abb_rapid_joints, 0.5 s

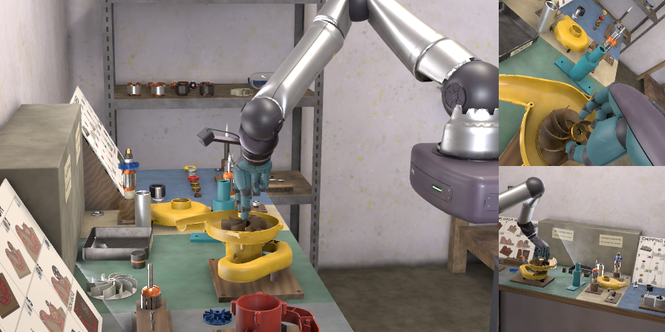R joints 64 63 58 114 77 -78 -39, 435 -229 134, 1 1 -100, -2 -100 -1, 23, tips 16 20 124, 15 73 126, 7 44 74, -10 41 66, -21 39 59. Torso joints 834. Base. Camera 684 1330 604, -16 -96 -23, -99 16 1
MoveAbsJ [63.9,63.1,58.0,113.9,77.0,-77.6,-39.2], vmax, fine, tool0;
g_MoveTo 23.0;
Set_thumb [15.8,20.4,124.0];
Set_index [15.3,73.2,125.6];
Set_middle [6.5,43.6,74.0];
Set_ring [-9.6,40.6,65.7];
Set_little [-21.5,38.7,59.4];
Set_torso [834.1];
Set_base [0.0,0.0,0.0];

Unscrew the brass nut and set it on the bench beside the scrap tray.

MoveAbsJ [56.5,72.5,59.3,85.8,113.2,-99.3,1.3], vmax, fine, tool0;
g_MoveTo 23.3;
Set_thumb [15.5,19.8,123.9];
Set_index [15.2,73.0,125.6];
Set_middle [6.5,43.7,74.2];
Set_ring [-9.7,40.6,65.2];
Set_little [-21.1,39.1,58.6];
Set_base [-0.1,0.0,0.0];
